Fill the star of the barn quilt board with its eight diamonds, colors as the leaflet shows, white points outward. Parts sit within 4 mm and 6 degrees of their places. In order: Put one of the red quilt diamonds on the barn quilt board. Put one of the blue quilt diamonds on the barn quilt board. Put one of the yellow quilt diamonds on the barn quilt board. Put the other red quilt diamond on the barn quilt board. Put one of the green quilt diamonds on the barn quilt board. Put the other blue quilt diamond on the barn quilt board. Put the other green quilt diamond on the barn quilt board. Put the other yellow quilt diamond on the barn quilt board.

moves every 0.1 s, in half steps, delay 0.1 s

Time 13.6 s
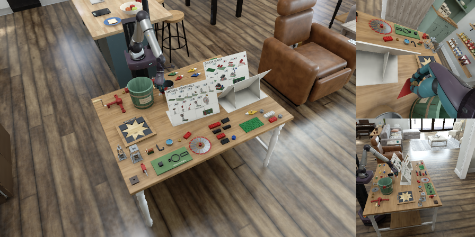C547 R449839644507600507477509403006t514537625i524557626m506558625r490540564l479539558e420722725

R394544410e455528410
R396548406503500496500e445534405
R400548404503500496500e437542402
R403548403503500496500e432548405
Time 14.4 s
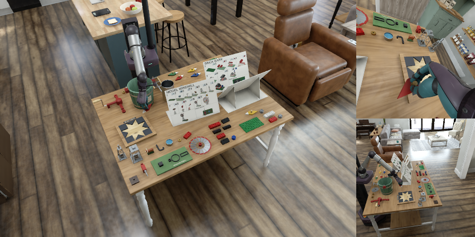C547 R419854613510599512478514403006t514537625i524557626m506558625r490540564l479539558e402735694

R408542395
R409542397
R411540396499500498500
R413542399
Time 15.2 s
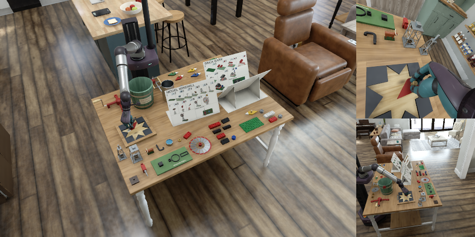C547 R388869577512598513478515404006t514537625i524557626m506558625r490540564l479539558e377765673

R475528475
R489518488
hold
R500502500
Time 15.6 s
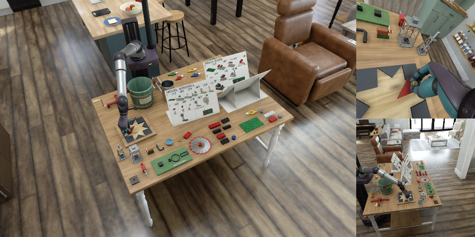C547 R384874572512598513478515404006t514537625i524557626m506558625r490540564l479539558e374775670

hold
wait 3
R504498503
hold
hold
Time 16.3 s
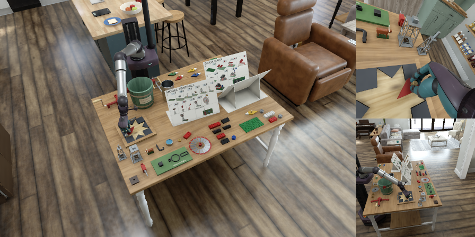C547 R384874572512599512478515404006t514537625i524557626m506558625r490540564l479539558e374775670

hold
hold
R498506505505502497500
R497514506508504493500
R496522505510504492500
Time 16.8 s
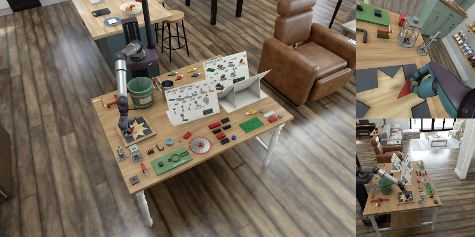C547 R385875572512598513478515404006t514537625i524557626m506558625r490540564l479539558e375776670

R496520500506502494500
R494516497502500499500
R492508493496500505500
R496510497486500512500
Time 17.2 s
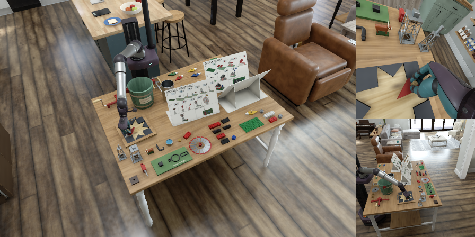C547 R384878572516597517477520405006t514537625i524557626m506558625r490540564l479539558e373780669

R505512504478500519500
R508516511473500522500
R507516512475500521500
R505510509483500514500
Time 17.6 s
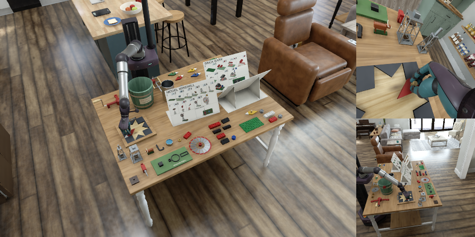C547 R384881572507600507476508403006t514536625i524556626m506558625r490540564l479539558e379776669

hold
R499502503496500502500
R499502503
hold
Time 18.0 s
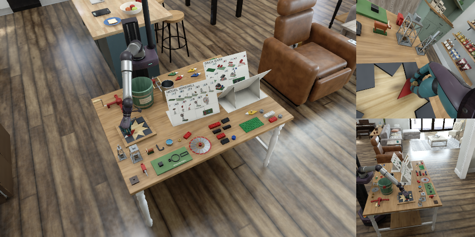C547 R384882572501600499476499403006t514536625i524556626m506558625r490540564l479539558e387774669

hold
R499500503t500502500i500499500
Rt501500500i500499500
Rt500498500i500502500m500502500
R501496502t500495500i500504500m500505500
R504486507500498500500t500489499i501511499m500511500r500500501
R510470515500496500500t501485499i499514499m500511500l500500501
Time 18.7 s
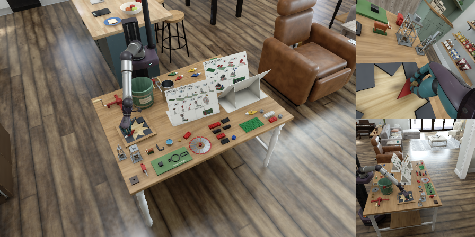C547 R384882572501600499476499403009t514535625i524558626m506560625r490540564l479539558e387773669

R527452533500488500500t501491499i499509499m500506500r500500502
R547442552500482500500t501497500
R566440575500474500500
R579442589500470500500
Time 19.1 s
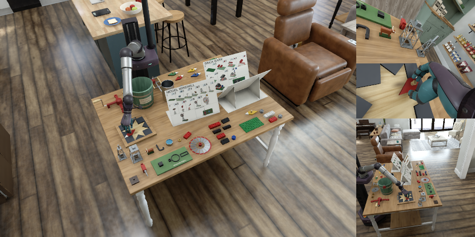C547 R388875577501600499481499402032t515523624i524570625m506570625r490540566l479539559e387766672

R584446600500466500500
R586448603502464499500i500499500
R589450604502464499500
R589452604502464499500
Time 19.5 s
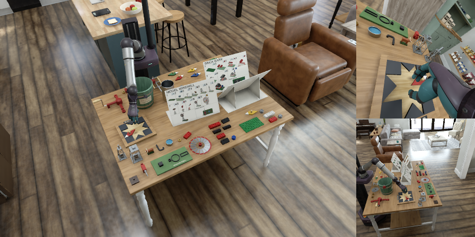C547 R401866592501600499499499400031t515524624i524570625m506569625r490540566l479539559e391750680

R589452604502464499500
R587452605502464499500
R587450605500464500500
R588450607500464500500
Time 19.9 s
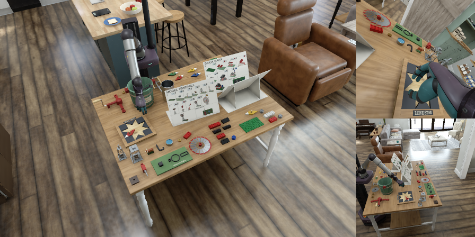C547 R416858609502600499520499402031t515524624i524569625m506569625r490540566l479539559e393738690

R588450607500466500500
R585452606502466499500
R584452607502466499500
R582454608503464501500
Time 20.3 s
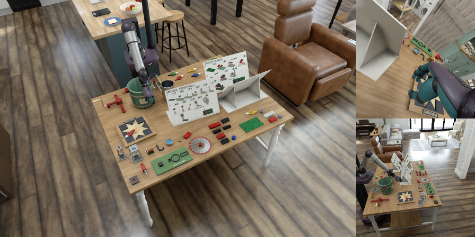C547 R431850627501600499539499408031t515524624i524569625m506569625r490540566l479539559e394729701

R581456611501464502500
R581458611500464500500
R582462612500466500500
R582466612502466499500
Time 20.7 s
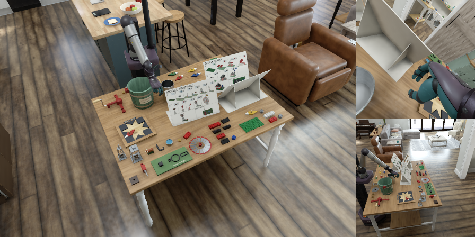C547 R445842645501600500557499418031t515524624i524569625m506569625r490540566l479539559e392723711

R581474615502464499500
R582482617502464499500
R581490618500464500500
R583496619500464500500
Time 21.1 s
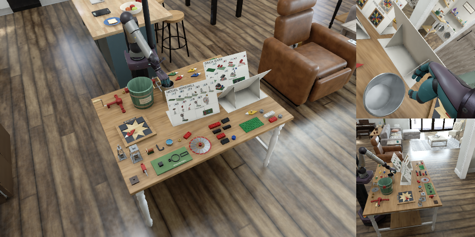C547 R458837664501600500573500431031t515524624i524569625m506569625r490540566l479539559e391720718

R583506619500464500500
R581514618502464499500
R580524616502464499500
R579530614500464500500
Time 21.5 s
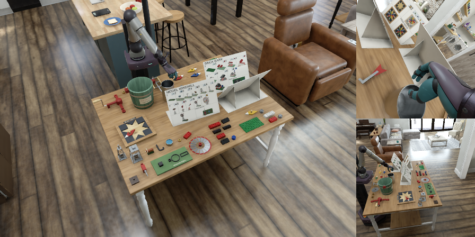C547 R473838684500600500585500448031t515524624i524569625m506569625r490540566l479539559e399718723

R579540614500464500500e596508529
R576544613500464500500e603514535
R575550612500464500500e605520534
R574552610500464500500
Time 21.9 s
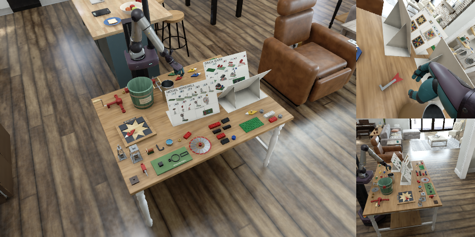C547 R486844702500600500594500467031t515524624i524569625m506569625r490540566l479539559e413719727

R573556608499464498500
R573558608499464498500
R572560606499464498500
R572560606500466500500
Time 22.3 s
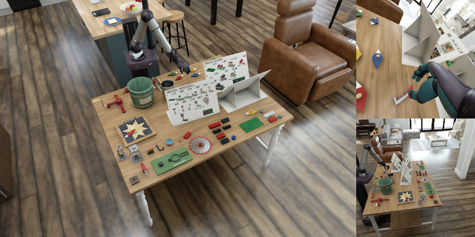C547 R499854721500600500599500487031t515524624i524569625m506569625r490540566l479539559e430724732

R572562606500466500500
R574562606502466499500
R570562603501466497500
R566560596501466497500
